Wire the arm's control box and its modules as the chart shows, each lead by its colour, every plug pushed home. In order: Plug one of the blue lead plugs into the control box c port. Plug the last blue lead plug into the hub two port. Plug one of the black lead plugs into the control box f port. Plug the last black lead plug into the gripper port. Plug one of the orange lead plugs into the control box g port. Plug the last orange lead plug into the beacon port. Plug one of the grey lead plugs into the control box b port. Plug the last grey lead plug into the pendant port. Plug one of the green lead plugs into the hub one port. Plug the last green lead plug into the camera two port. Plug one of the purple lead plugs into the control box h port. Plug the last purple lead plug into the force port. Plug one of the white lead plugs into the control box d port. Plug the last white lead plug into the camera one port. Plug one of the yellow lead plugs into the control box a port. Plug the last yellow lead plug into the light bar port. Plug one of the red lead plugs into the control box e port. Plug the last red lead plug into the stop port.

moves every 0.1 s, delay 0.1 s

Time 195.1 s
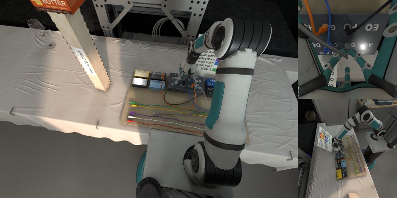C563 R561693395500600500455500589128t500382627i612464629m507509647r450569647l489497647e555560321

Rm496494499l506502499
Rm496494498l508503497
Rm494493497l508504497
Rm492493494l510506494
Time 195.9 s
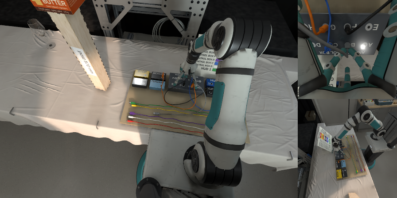C563 R561692395500600500455500589127t500382627i612464629m507508649r450569647l491496648e555560321

R501506499
R500510499m496498497l500501498
R499513500m495498497l499501499
R500514500m493498496l499503498
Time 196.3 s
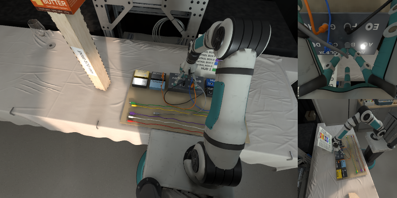C562 R561693396500600501455499589127t500382627i612464629m508507647r450570647l491495647e555561322

R501513499m490499496l501507498
R502513499499500500500m487500496l502512498
R503512499m487499497l503512499
R502508498
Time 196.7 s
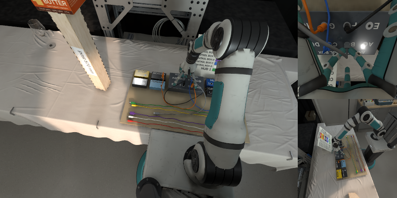C562 R562693397500600501455500589127t500382627i612464629m508506646r450570647l491493646e555561323

R501504497
R500504498
hold
hold
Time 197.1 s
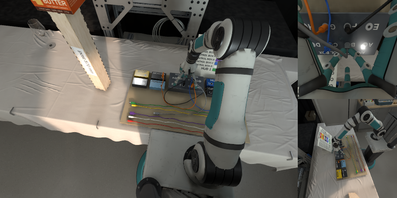C562 R562693396500600500455500589127t500382627i612464629m507507648r450569647l490496648e555561322

Rm504505501l494498501
hold
Rm504505501l494498501
Rm503506501l493499501
Rm503506500l493500500
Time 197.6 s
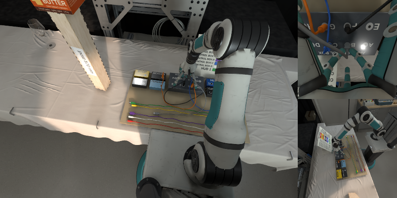C563 R561694396500600500455500589130t500382627i612464629m510511648r450570647l486493648e555561322

Rm503506500l493499500
Rl495499500
Rm501503500
R501499499m500501499l499500499
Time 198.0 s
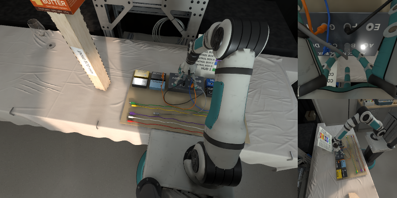C563 R561694395500600500455500589135t500382627i612464629m513517648r450569647l479493648e555561322

Rl500500499
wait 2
R501486501
R501471502
R499455502500498500500
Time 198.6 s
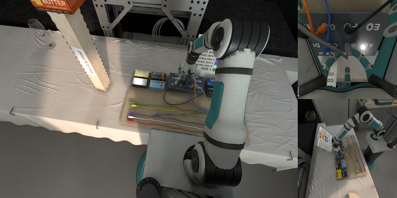C563 R562692396500600500455500589135t500382627i612464629m513518647r450569647l479493647e555560321

R496448497500495500500
R484459481500484500500
R472477462499474500500
R465491452499468500500
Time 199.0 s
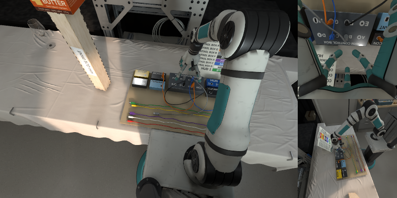C563 R557673391500600500441500581135t500382627i612464629m513518647r450569647l479493647e551547308

R465496451499467500500
R465499451498467500500
R465500451498467500500
R464500450499466500500
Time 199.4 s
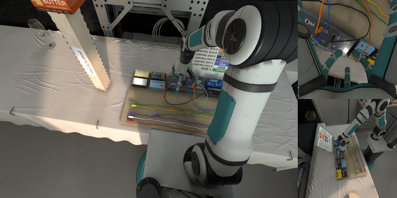C563 R543671374501600499413501549135t500382627i612464629m513518647r450569647l479493647e546540298

R464500451499466500500
R465502451499467500500
R466508453499468500500
R468520457499471500500
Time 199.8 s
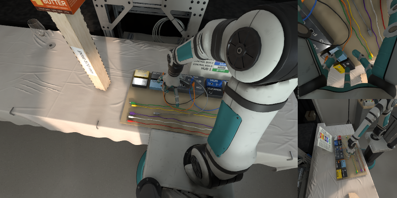C562 R528672353503600499400503501135t500382627i612464629m513518647r450569647l479493647e541535286

R472533463499475500500
R479543471499481500500
R485545479499486500500
R491535486500491501500
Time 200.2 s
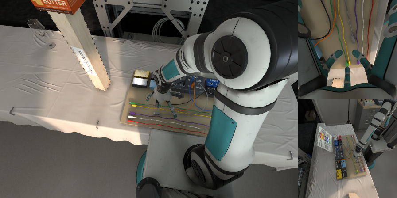C562 R516685338504600499407504464135t500382627i612464629m513518647r450569647l479493647e534536288

R495522491500494501500
R498509495
R500502498
hold
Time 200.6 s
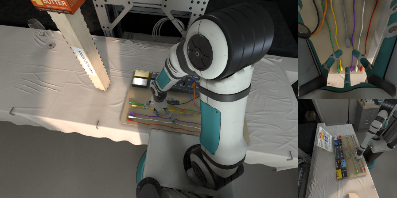C563 R513696333504600499411503455135t500382627i612464629m513518647r450569647l479493647e529541295

hold
R490509503501498504500
R479519505501495507500
R478528505501495507500
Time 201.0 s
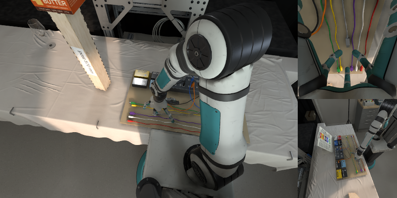C562 R510699334500600500412500453135t500382627i612464629m513518647r450569647l479493647e526544299

R482531504501496506500
R491526502501498504500
R498517501501499502500
R501507498
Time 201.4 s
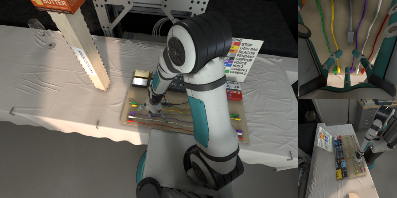C563 R503711336494600500414495449135t500382627i612464629m513518647r450569647l479493647e522552307

R500501497
R500499494
R500499493
R500499493
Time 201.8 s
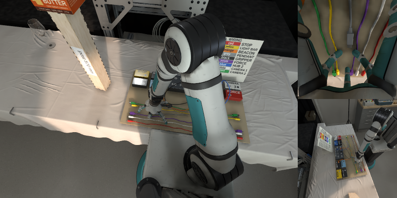C563 R503712334493600501414495449135t500382627i612464629m513518647r450569647l479493647e521552307

R503499495
R516499496
R529499496
R525500497
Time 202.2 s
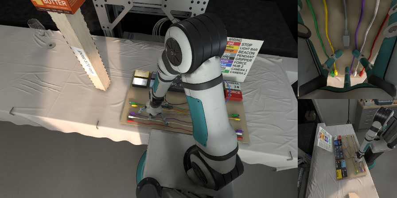C562 R507712333493600501414495448135t500382627i612464629m513518647r450569647l479493647e525551308

R513500499
R506500500
R505500500
hold
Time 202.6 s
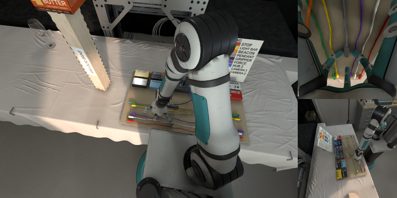C563 R512712333493600501414494449135t500382627i612464629m512518647r450569647l479493647e527551308

hold
hold
Rm497494500r504494501l507502500
Rm493489494r506492502l512504494
Rm493488493r506492502l513504493
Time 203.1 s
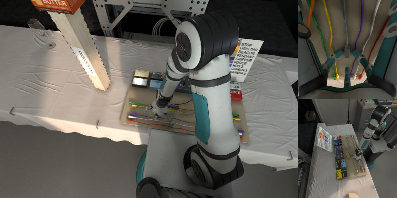C562 R513712333493600501414494449134t500382627i612464629m512518647r450568647l480493647e527551308

Rm492488492r505493501l513504492
Rm492489492r504494500l512505492
R501499499r504495500l511507492
Rm491492492r504495500
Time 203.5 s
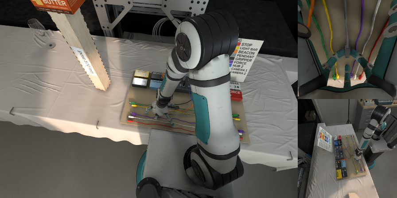C563 R513712333493600501414495449119t500382627i612464629m509509643r458558649l489494643e527551308

Rr503495499
Rr503496499
Rr503496499
hold
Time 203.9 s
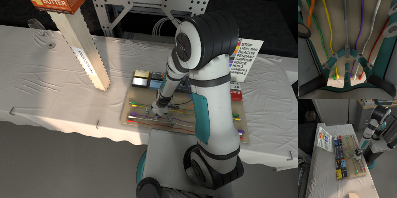C563 R513712333493600501414495449113t500382627i612464629m509509643r463551648l489494643e527551308

hold
R500486500
R497472502
R483468515500501499500
R468473530499501498500
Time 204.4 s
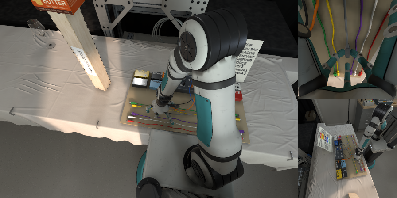C562 R512705334493600501414495449113t500382627i612464629m509509643r463550648l489494643e528545302

R458482540499502497500
R454489543500502497500
R453492543500502498500
R453492543500502498500
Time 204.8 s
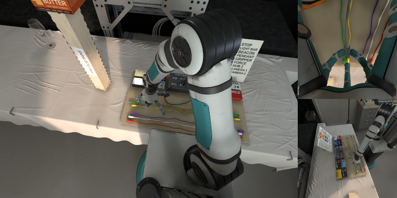C563 R496698349497600500413498451113t500382627i612464629m509509643r464550648l489494643e523548303

R454492543500502498500
R454492543500502498500
R455493544500502498500
R460497546500502498500
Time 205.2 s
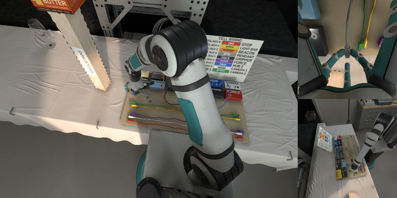C563 R476695368501600499411501453113t500382627i612464629m509509643r464550648l489494643e513558309

R474507548
R489516546
R500516535501500500500
R504511521
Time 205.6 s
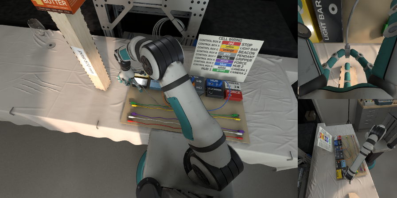C563 R465699389504600498411503455113t500382627i612464629m509509643r464550648l489494643e507578321

R503505509
R502501502
hold
hold
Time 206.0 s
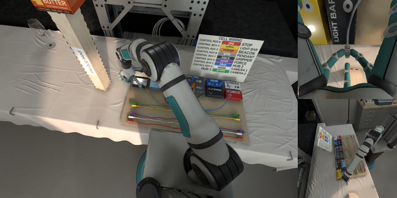C563 R466701393504600499411503455113t500382627i612464629m509509643r464550648l489494643e507580322

hold
R501502499
R501505499
R500507499
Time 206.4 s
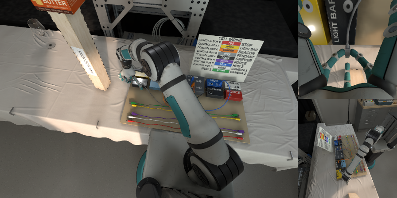C563 R466703394504600499411503455113t500382627i612464629m509509643r464550648l489494643e507581323

R499506499
R500507498
R501507498
R503508498
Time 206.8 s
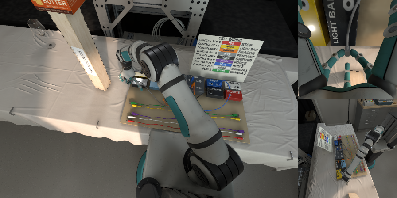C563 R465705394504600500411503455113t500382627i612464629m509509642r464550648l489494642e506582323

R504507498
R506506498
R507504498
hold
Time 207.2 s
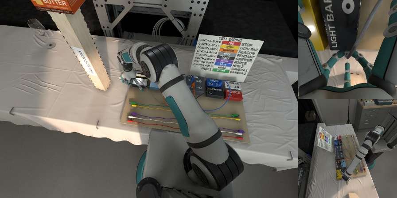C563 R467708393504600499411503455113t500382627i612464629m508509642r464550648l488495643e506584324

R502498497500502501500
R497492491501509503500
R494486485502519506500
R495488480504533509500
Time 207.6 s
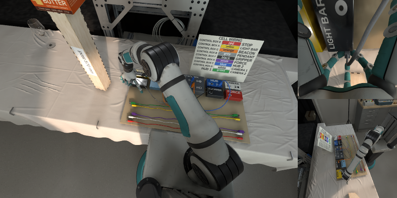C563 R466707391501600500407501463113t500382627i612464629m509509643r464550648l488496643e507582323

R499495477506544511500
R501499479507542510500
R502500482507535508500
R502500484507532506500r502498499
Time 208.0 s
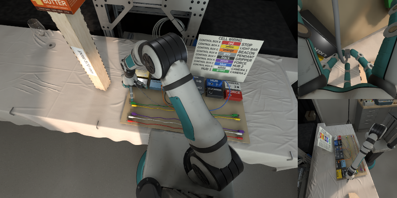C563 R465706382489598514404486525113t500382627i612464629m509509643r464550648l488496643e509568316

R503499488505531504500
R504499492503529502500
R507500495503528501500
R507500496503529501500
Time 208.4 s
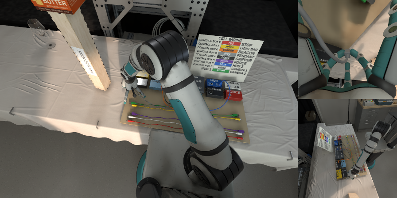C563 R466706379493597523421481558111t500382627i612464629m509509643r466548647l488496643e508565313

R509501498501532500500
R510501501500531500500
R508500503500520500500
R504498505499507500500
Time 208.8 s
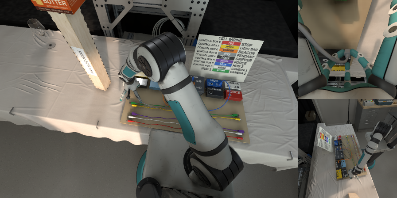C563 R470707379503597525452479585111t500382627i612464629m509509643r466548647l488496643e506566312

R502495506495501500500
R502494505491500501500
R502492505489500502500
R502492505488500502500
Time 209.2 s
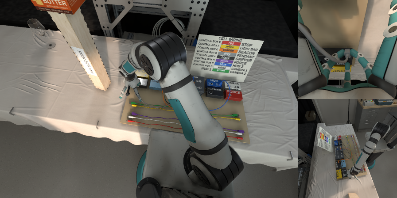C563 R471705382503599517455487588111t500382627i612464629m509509643r466548647l488496643e507567314

R501492505491500502500
R501493505495500502500
R502494506498500501500
R502495507
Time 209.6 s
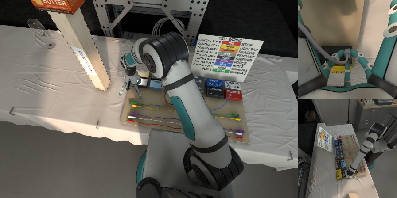C563 R471702384501600505455495589111t500382627i612464629m510509642r466548647l488495643e510569317

R502496508
R502497506
R502498503
R501498501
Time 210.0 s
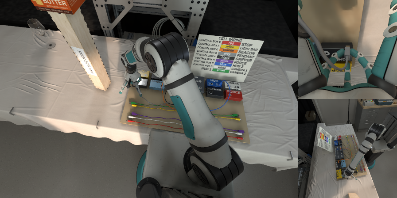C563 R472701387501600505455496589111t500382627i612464629m510508642r466548647l489494642e510570318

R500497498
R501491496
R504475496500496500500
R509460497500493500500
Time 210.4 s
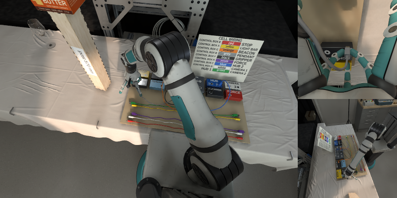C563 R472697386501600505453496588111t500382627i612464629m509508642r466548647l489494643e512567316

R513448498500490500500
R518445498500485500500
R529453498500475500500
R540466497499466499500
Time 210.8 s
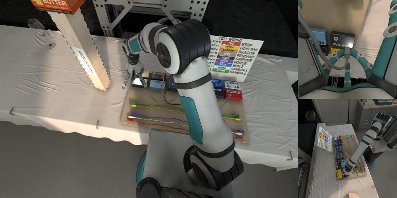C563 R478678385499600506438495578111t500382627i612464629m509508642r466548647l489495643e517557310

R546482497499461499500
R547494498499459499500
R547501498499459499500
R547505498500459499500
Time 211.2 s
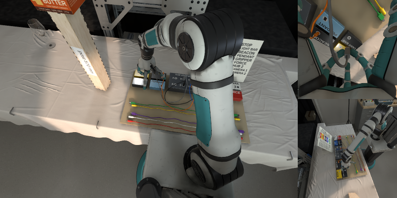C563 R497672385497600503405496532111t500382627i612464629m509508642r466548647l489495643e527549306

R545518497500460500500
R542532498500462499500
R535540499500468499500
R527541498500476499500
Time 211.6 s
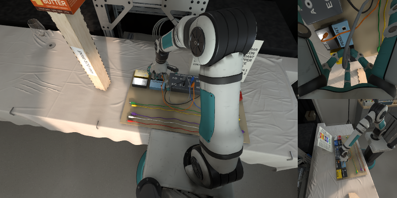C563 R515682384496600501403497476111t500382627i612464629m509508642r466548647l489495643e534549309

R518532498501484500500
R511520499501490500500
R505508499
hold
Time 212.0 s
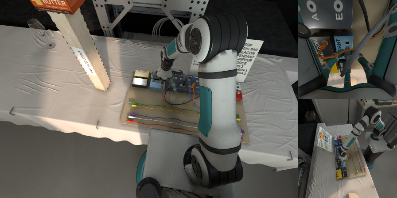C563 R522694384496600501411497455111t500382627i612464629m509508642r466548647l489495643e537556316

hold
hold
R502508499501499499500
R502516499502498499500
R501514499
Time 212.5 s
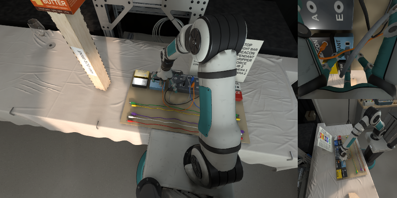C563 R522695384497600501411498455111t500382627i612464629m509508642r466548647l489495643e537556317

R500506499
R499502499
R499502499
R500503499
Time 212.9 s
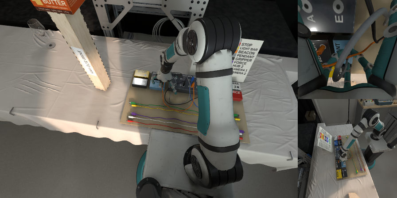C563 R522700384497600502411499454111t500382627i612464629m509508642r466548647l489495643e536559319

R500503499
hold
hold
R501500499
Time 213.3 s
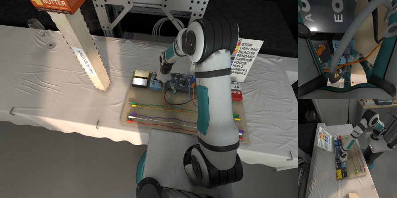C563 R521701384497600502411499454111t500382627i612464629m509508642r466548647l489495643e536559319

hold
R501501499
R500505500
R500508500
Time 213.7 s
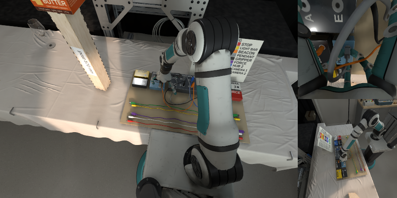C563 R521701384497600502411499454111t500382627i612464629m509508642r466548647l489495642e536560320

R500509500
R501509499
R501509499
R501508499
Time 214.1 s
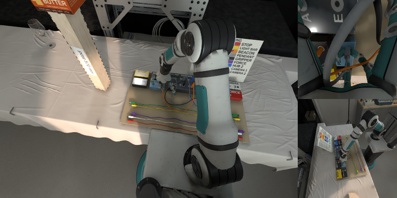C562 R521704385497600502411498454111t500382627i612464629m510508641r466548646l490494642e535561322

Rr499499501
R500507499r498499502
R501504499
R501501499
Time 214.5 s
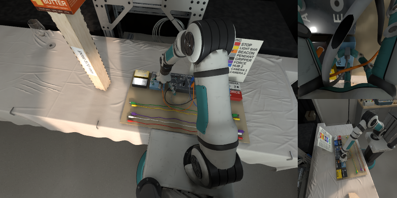C562 R521704385496600503411497454110t500382627i612464629m510508641r466548646l490494642e535561322

R501501499
R501501499r499500499
Rr498501499
Rr498501498
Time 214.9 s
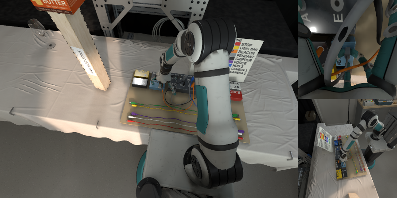C563 R521704385496600502411498454111t500382627i612464629m510508642r466548647l489494642e535561321

Rm503504500r498501499l494498500
Rm503506500r499500500l494499500
Rm502506500r501500501l493499500
Rm502507500r501499502l494499500
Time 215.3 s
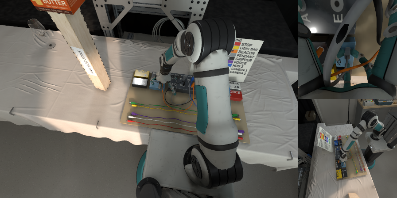C563 R521704385497600502411498454114t500382627i612464629m512512641r464549645l485494642e535561321

Rm504505499r502498502l494498499
Rm505505500r502497503l494497500
hold
Rr501497501
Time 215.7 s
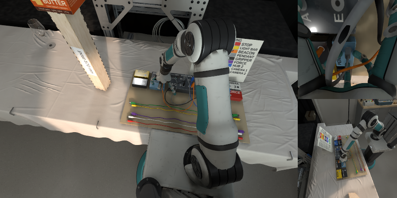C563 R521704385496600503411498454118t500382627i612464629m515517641r466548647l479492641e535561321

Rr500497500l499500500
Rr499497498
Rr498499498
Rr497500497
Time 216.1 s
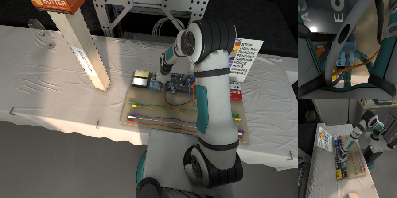C563 R521704385496600503411498454120t500382627i612464629m517519641r465548647l477491641e536561321

Rr498499498
R501498499
R499486499r500499502
R497470499500500499500m499500501r502500502l500501501
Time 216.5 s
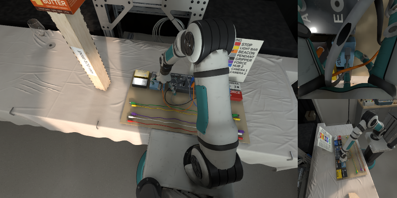C563 R521703384497600502411498454120t500382627i612464629m517519641r463547645l477491641e535561321

R493453498499500498500m496498502l503502502
R488442496498500497500m495496501l505503501
R480442489498501497500m496497501l504502501
R471450481m498499502l501501502
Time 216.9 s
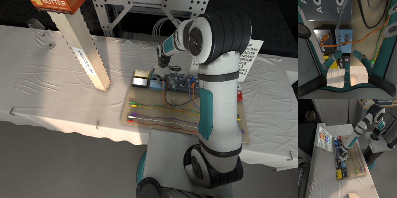C563 R515680382501600501411501454116t500382627i612464629m513517643r465547646l480493643e534549309

R460468471499501499500
R452485464m500501503l498500503
R448498462499501499500
R448505462
